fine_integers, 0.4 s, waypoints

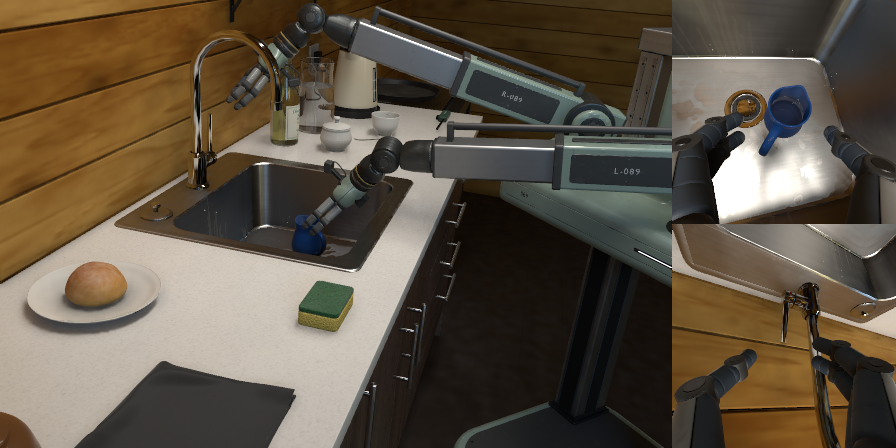R 696 -607 1112, 63 -27 -73, 35 94 -5, 61, tips 0 -39 146, 12 39 146, -12 39 146. L 555 -419 864, 29 -57 -77, -82 -56 12, 88, tips 0 53 146, 12 -52 146, -12 -52 146. Camera 1214 828 1463, -45 -80 -40, -88 46 6
69559,-60722,111194,3982,23668,-2242,6092,0,-3925,14574,1152,3886,14621,-1151,3867,14643,55490,-41934,86401,23432,-11710,7602,8808,0,5322,14560,1152,-5210,14640,-1151,-5183,14634

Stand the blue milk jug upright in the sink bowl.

69599,-60734,111164,3984,23665,-2238,6113,0,-3902,14588,1151,3848,14618,-1152,3883,14667,54020,-38879,93521,23442,-11724,7577,8792,0,5289,14563,1152,-5220,14631,-1151,-5194,14625
